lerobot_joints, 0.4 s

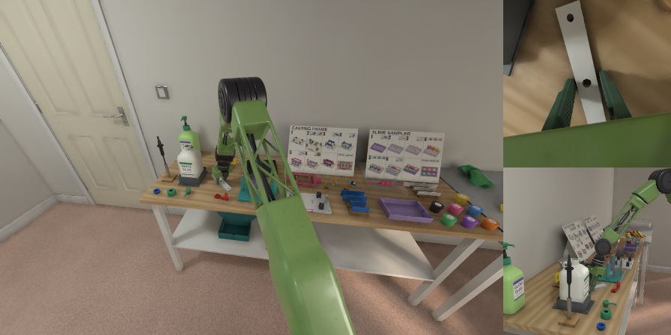R joints -9 49 94 15 20 -29, 982 164 5, 28 13 -95, 42 -91 0, 41. Torso joints 536. Base. Head -12 33. Camera 28 176 718, 82 -17 -55, -21 -98 0
{"j1.pos": -8.8, "j2.pos": 48.9, "j3.pos": 94.2, "j4.pos": 14.6, "j5.pos": 20.0, "j6.pos": -29.3, "grip.pos": 39, "t1.pos": 536.3, "forward.pos": 0.0, "left.pos": 0.0, "turn_left.pos": 0.0, "pan.pos": -12.0, "tilt.pos": 33.0}

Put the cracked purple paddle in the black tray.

{"j1.pos": -8.8, "j2.pos": 48.4, "j3.pos": 94.4, "j4.pos": 14.5, "j5.pos": 20.2, "j6.pos": -29.2, "grip.pos": 40, "t1.pos": 536.6, "forward.pos": 0.0, "left.pos": 0.1, "turn_left.pos": 0.0, "pan.pos": -11.9, "tilt.pos": 33.0}
